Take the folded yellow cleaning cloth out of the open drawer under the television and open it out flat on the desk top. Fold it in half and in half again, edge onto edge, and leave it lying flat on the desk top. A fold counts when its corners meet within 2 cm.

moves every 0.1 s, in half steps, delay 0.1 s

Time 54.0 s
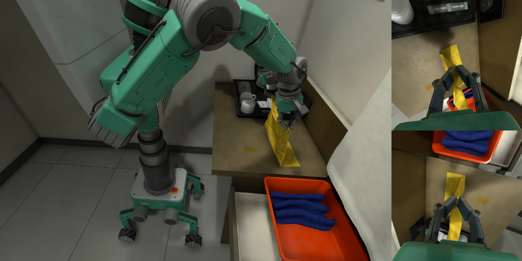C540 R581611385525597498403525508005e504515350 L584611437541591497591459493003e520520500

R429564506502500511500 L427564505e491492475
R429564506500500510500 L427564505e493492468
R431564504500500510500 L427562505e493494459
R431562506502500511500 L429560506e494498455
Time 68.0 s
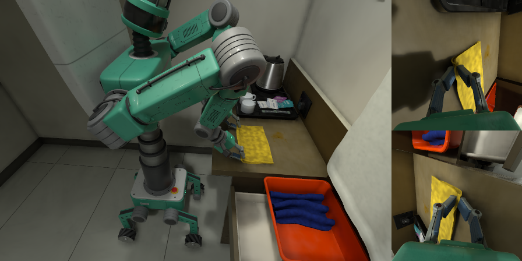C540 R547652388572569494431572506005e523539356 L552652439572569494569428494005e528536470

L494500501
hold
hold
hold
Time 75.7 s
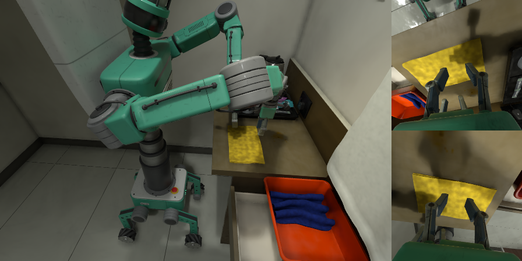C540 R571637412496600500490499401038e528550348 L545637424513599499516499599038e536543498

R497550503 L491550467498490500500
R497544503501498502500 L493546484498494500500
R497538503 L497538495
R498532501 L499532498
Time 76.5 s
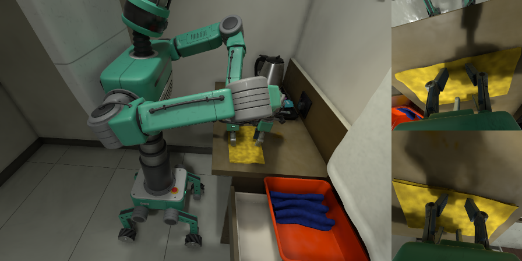C540 R571654414491600501492500400038e532561351 L544654415514599499509500600038e539553486

hold
R498502500
L500502500
hold
L500502502
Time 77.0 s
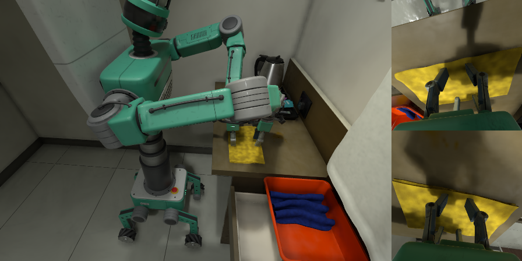C540 R571654414492600501492500400038e532561351 L544654415514599499509500600038e539553486

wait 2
R500502500500500500490 L498502501500500500490
R500502500500500500490 L498502501500500500490
R498502500500500500490 L498502501502500500490
hold
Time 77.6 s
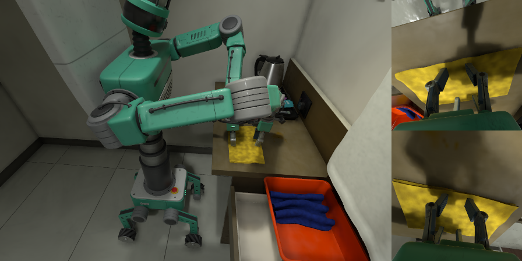C540 R571654414492600501492500400038e532561351 L543654415514599498509501600038e539553486

R498502500500500500490
R500502500500500500490 L498504501500500500490
R498502500500500500490 L498504501500500500490
R498502500500500500490 L500502502500500500490
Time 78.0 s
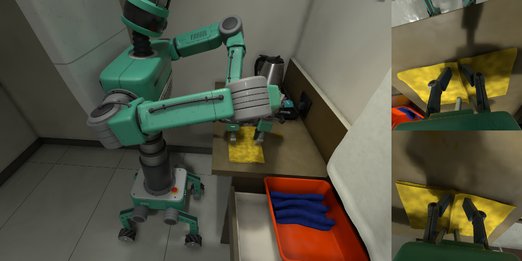C540 R571654414492600501492500400026e532561351 L543654415513599499508500600020e539553486

R498502500500500500491 L498502501502500500490
R498502500500500502492 L498502501502500500494
R498502500500500502494 L498502501500500500495
R498500500500500500495 L500500502
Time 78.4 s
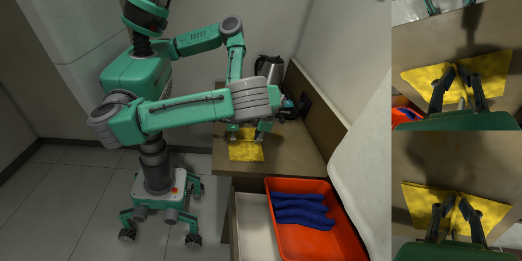C540 R571654414492600501492500400010e532561351 L544654415513599499508500600007e539553486

R498494500 L500494502
R498484500 L498484501
R496466499 L498466501
R496450501 L498448501500500498500e493478513
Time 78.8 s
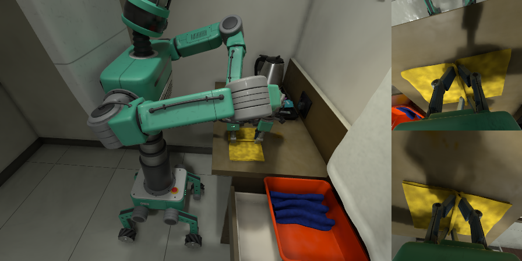C540 R571653414491600501492500400008e531561351 L544653415513599499508500600007e539552486

R498438501 L497438503e492474519
R497434503 L499434506e489470520
R500428508 L500428508e488466524
R499422514 L499422514e486466532
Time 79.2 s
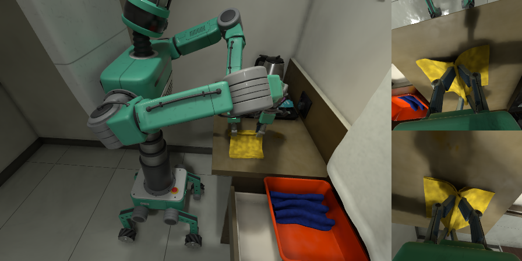C540 R571641414492600501492500400008e530554350 L544642416514599499508500600007e537546490

R501416529 L501416531e483464547
R502418546 L502420546e481466561
R503440558 L503440558e484476566
R503464564 L503464564e487488565
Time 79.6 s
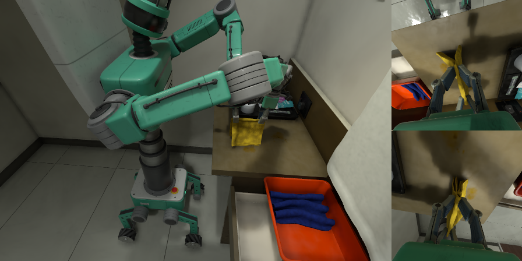C540 R572625419491600501492500400008e527548354 L544625421514599499508500600007e533537500

R504490571 L504488571e489498565
R505498575 L507498576e489504571
R504502577 L506500579e486508575
R505502575 L504502579e485512572
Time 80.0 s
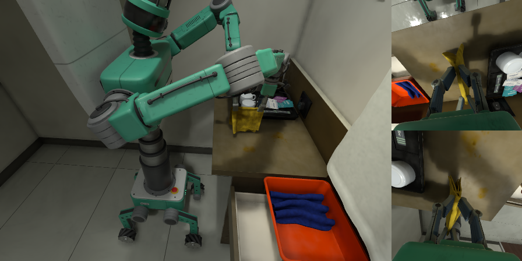C540 R573621434491600501492500400008e527550368 L545621436514599499508500600007e530535515

R503502558 L502502560e487510556
R501500537 L501500539e492508535
R499500514 L501498515e497506514
L498498501
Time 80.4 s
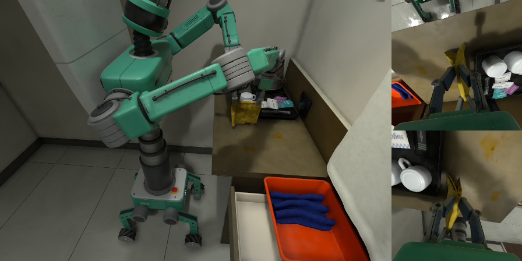C540 R574622447491600500492500400008e525556381 L546622450514599498508501600007e526537527

hold
hold
L499496498
hold
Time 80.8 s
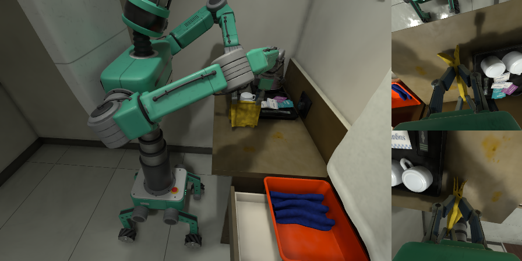C540 R574622447491600501492500400008e525556381 L546622450514599499508500600007e526537528

hold
L499496498
hold
hold
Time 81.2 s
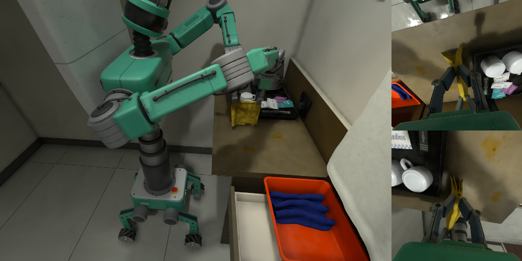C540 R574622448491600501492500400008e525556381 L547622450514599499508500600007e526537528

hold
hold
Le505510503
Le516534512
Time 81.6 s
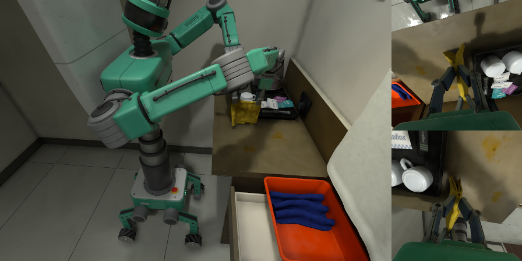C540 R574622448491600501492500400008e525556381 L547622450514599499508500600007e526537528

Le524560522
Le526572522
Le524576520
Le523576516
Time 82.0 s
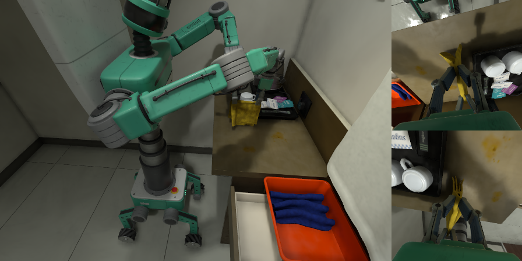C540 R574622448491600501492500400008e525556381 L547622450514599499508500600007e530546531

Le522580513
Le519578508
Le516576504
Le514576503
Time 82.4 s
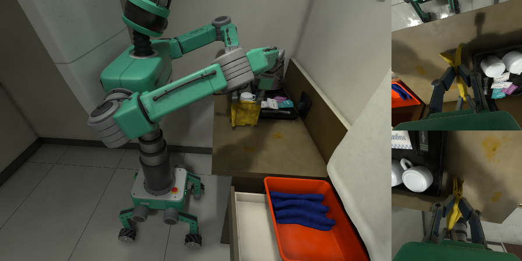C540 R574622448491600501492500400008e525556381 L547622450514599499508500600007e534562534

R498500491502500500500 L498500491504500499500
R498504483506500499500 L496506483506500499500e513518472
R494514464513500499500 L494514464513500499500e521504447
R494520447519500498500 L494522449519500498500e528502418
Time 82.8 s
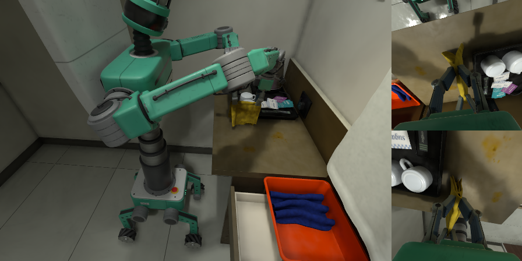C540 R574623447491600502492502400008e526555379 L547623449514599501508498600007e537571532

R494526437525502498500 L494528439525500498500e530504400
R491532434527500498500 L492534437528500496500
R490534436527500498500 L492536437526500496500
R490534438527500498500 L492534437526500496500e510512387
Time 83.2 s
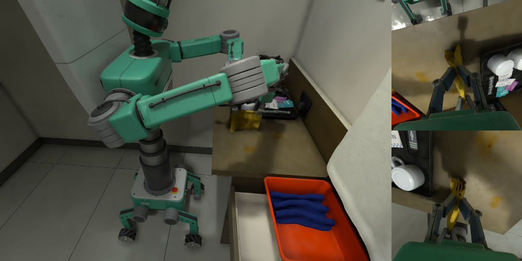C540 R573629435493598518492518402008e529554357 L546629437515597517508481598006e543571511

R492538438527500498500 L492538438527500498500
R492540437527500498500 L492540438527500498500
R492538438529500499500e491556397 L491538440528500496500
R491536442530500497500e487564400 L491536442528500496500
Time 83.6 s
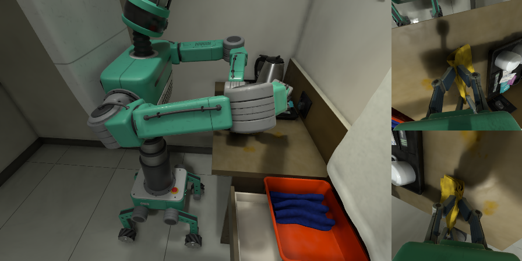C540 R572638422494593537492537407007e529559335 L545638424516592536508462592006e544574487

R494534447525500498500 L492534447523500497500
R495530450519500498500 L493530451517500496500e476530418
R494530455515500499500 L494528455515502497500e474532426
R493528459515500499500 L493528459515502499500e471530430
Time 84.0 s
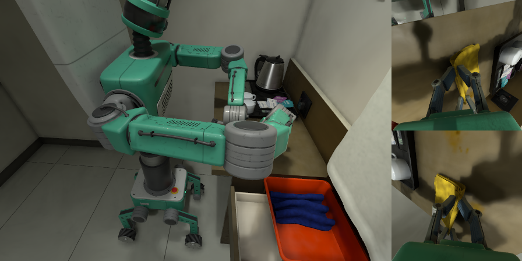C540 R571645410496584554493553416007e526570317 L544645412518584552506446584006e539579466

R494524464515500497500 L494524464513500499500
R496522466513500499500 L495522468513500497500
R498512475511500498500 L498514475509500498500e474526453
R497508487506500499500 L497508485506500499500e482528471
